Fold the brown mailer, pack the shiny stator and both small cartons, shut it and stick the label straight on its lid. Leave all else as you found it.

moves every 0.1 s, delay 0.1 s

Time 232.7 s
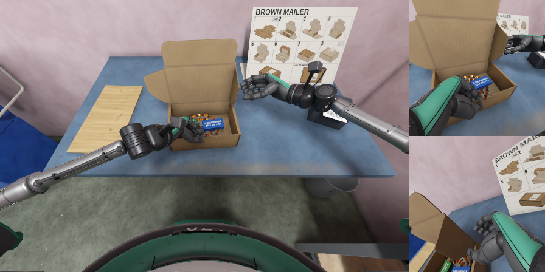C556 R535592358407538500500500600041t515518624i521575625m504575625r488575622l473577609e615561259 L496610322564577498499499400000t516460624i521446626m504446625r487447622l473449608e391575255 E500552

Lt500501500i499498500m500497500r500497500l500497500
Lt500505500i500494500m500494500r500492500l499494500
Lt500512500i501489500m500489501r500489500l499487501
Lt500516500i501485500m500486501r500484500l499482501
Lm500488500
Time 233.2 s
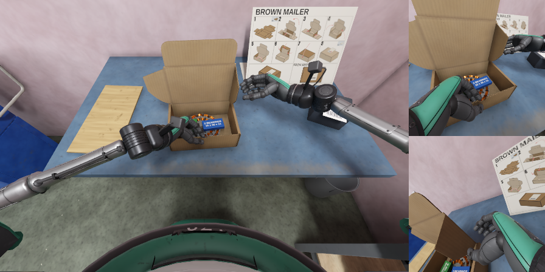C556 R535592358407538500500500600042t515518624i521575625m504575625r488575622l473577609e615561259 L497610322564577498498499400008t515464624i520441626m504441625r487441621l472444608e391575255 E500552

Lm500493500r500492500l501490500
hold
hold
Lt500501500
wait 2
R503499498 L499497499500499500500
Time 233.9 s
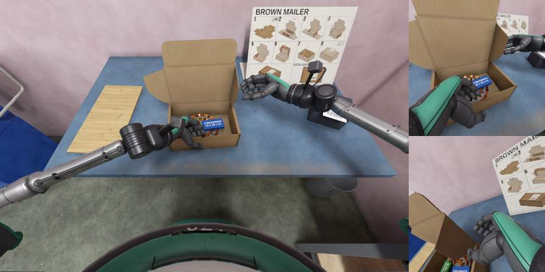C556 R535592358407538500500500600042t515518624i521575625m504575625r488575622l473577609e615561259 L497610322564577498498499400036t515479624i521427626m504428625r487427622l473425609e391575255 E500552

R517495492500497499500 L494486498500495500500
R530492484500493497500 L486474497500492500500
R524491470500494493500 L472468503500494499500e478473494
R507492459501496489500t500503500i500498500m500498500r500498500l500498500 L459468510500498497500t500503500i500497500m500497500r500497500l500497500
R488496456501498486500t501505499i499499500m500499500 L449474513500500493500
